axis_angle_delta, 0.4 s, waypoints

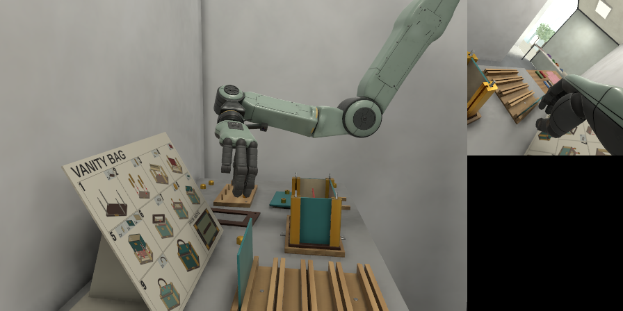R 451 407 159, -8 32 -94, -59 75 31, 20, tips 20 36 149, 31 76 150, 8 76 150, -13 49 80. Base. Camera 122 1089 373, 44 -88 -18, -89 -45 -1

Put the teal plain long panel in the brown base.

position: -2.9 4.9 -0.3; rotation: 0.23 -0.27 0.93 25.6; gripper: 2.0; thumb: 0.0 0.0 0.0; index: 0.1 0.1 0.0; middle: 0.0 0.0 0.0; ring: 0.0 0.0 0.0
base: 0.0 0.0 0.0
